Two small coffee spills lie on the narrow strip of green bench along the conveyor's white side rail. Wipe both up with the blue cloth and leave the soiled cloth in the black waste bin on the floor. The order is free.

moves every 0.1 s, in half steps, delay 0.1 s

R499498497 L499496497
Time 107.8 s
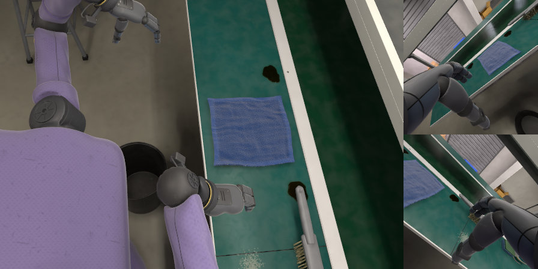C561 R518707323499600499599501513083t517489604i526592607m507592607e504672245 L464692429500600500401500488083t517511604i526408607m507408607e402706452

hold
L498498499
hold
L500498500498498499500
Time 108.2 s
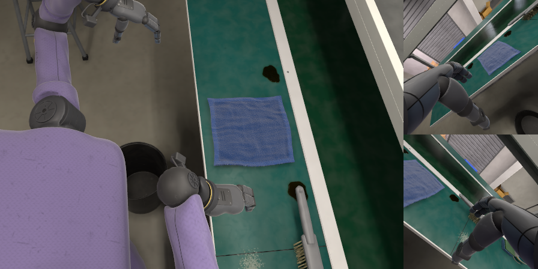C561 R518707323499600499599501513083t517489604i526592607m507592607e504672245 L464693429500600500401500488083t517511604i526408607m507408607e402706452

L501500503
L501500503498498499500
L503502503498498499500e504506502
L504502506496496498500e505508502
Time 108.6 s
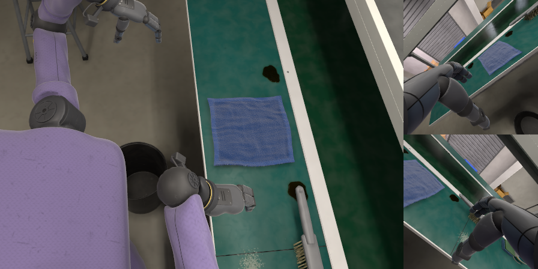C561 R518707323499600499599501513083t517489604i526592607m507592607e504672245 L464693430500600498401500486083t517511604i526408607m507408607e401706452

L504502506496496498500e500506500
L504504506496496498500e500504500
L505506509496496500500e502508501
L507506510496494500500e499510502
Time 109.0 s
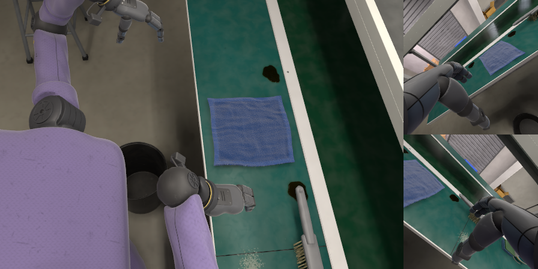C561 R518707323499600499599501513083t517489604i526592607m507592607e504672245 L466695431501600495401501484083t517511604i526408607m507408607e401708452

L507508510494494499500e502508501
L507510510495496498500e502512501
L508510512495496498500e502512501
L510512513494494499500e501512503
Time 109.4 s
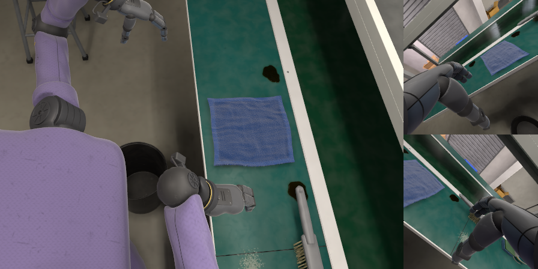C561 R518707323499600499599501513083t517489604i526592607m507592607e504672245 L468697434502600491402500480083t517511604i526408607m507408607e401710452

L512514512492494499500e504512502
Re504504502 L512516512492494499500e504518500
L514518513492494499500e507518499
R496496498 L515518511492494499500e507520499
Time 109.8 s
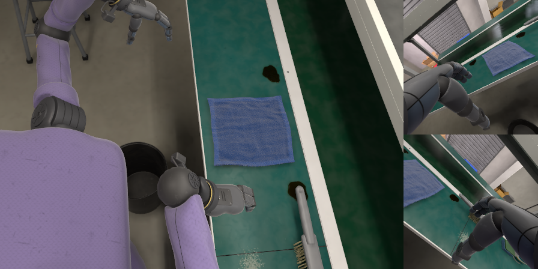C561 R518707323499600499599501513083t517489604i526592607m507592607e505672245 L471701437503599485403500476083t517511604i526408607m507408607e401714452

L518520510492496499500e509520500
L520520509490496498500e509520500
L520524509490496498500e512520499
L523526508492496499500e513522499
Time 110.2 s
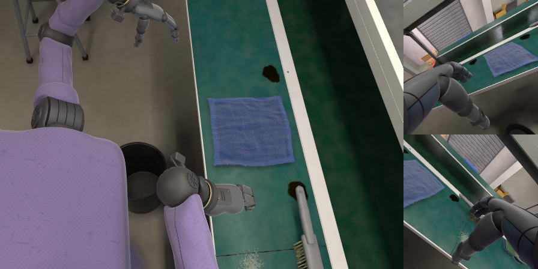C561 R518707323499600499599501513083t517489604i526592607m507592607e505672245 L475707439505597477404499473083t517511604i526408607m507408607e402718452

L524526504492496499500e513520499
L528526501489498500500e513520499
L529526499489498500500e518520499
L531528498492498499500e521522498
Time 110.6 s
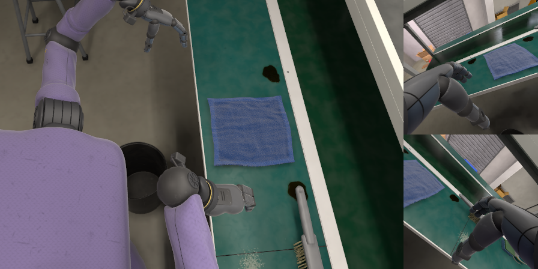C561 R518707323499600499599501513083t517489604i526592607m507592607e505672245 L482713440506595470404497471083t517511604i526408607m507408607e405723451

L533530495492500499500e521522498
L534528491492502499500e525520498
L538528488494502499500e531520498
L540526485494502499500e531516498
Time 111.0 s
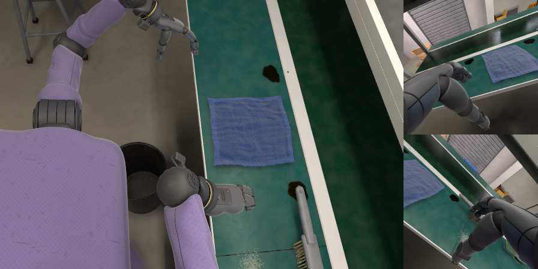C561 R518707323499600499599501513083t517489604i526592607m507592607e505672245 L490720439506593464404495472083t517511604i526408607m507408607e409728451

L541528481494502499500e529516498
L540526478496504500500e534514497
L542524475497504501500e538512497
L543522471498506499500e538510497
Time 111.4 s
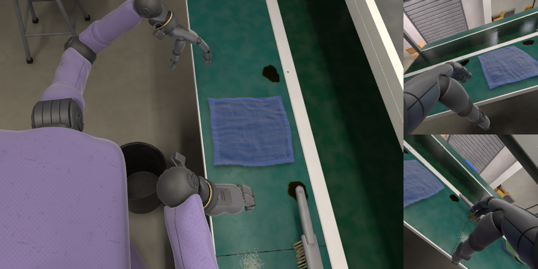C561 R518707323499600499599501513083t517489604i526592607m507592607e505672245 L499726435505592460403494475083t517511604i526408607m507408607e416732450

L544520469498506499500e537508496
L543518467498506499500e539506495
L542516464500506500500e539504495
L540516463503508499500e542504494
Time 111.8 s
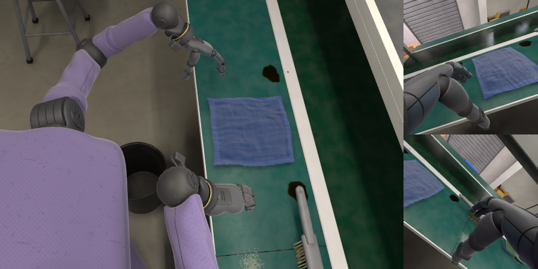C561 R518707323499600499599501513083t517489604i526592607m507592607e504672245 L509731428502591459402493480083t517511604i526408607m507408607e424734450

L540514463503508499500e542502494
L539512460504508500500e543498493
L537510460505508498500e543496493
L536508459507508499500e541494492
